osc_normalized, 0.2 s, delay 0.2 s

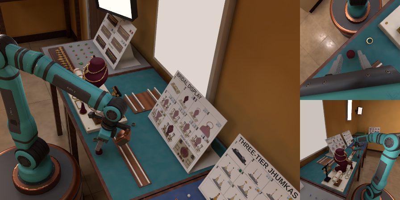R 422 -194 57, -34 6 -94, 18 98 0, 46. Camera 473 -1267 1125, 12 79 -60, 99 -11 6

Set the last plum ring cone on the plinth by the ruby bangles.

[-0.003, 0.000, -0.008, 0.000, 0.000, 0.000, 0.16]
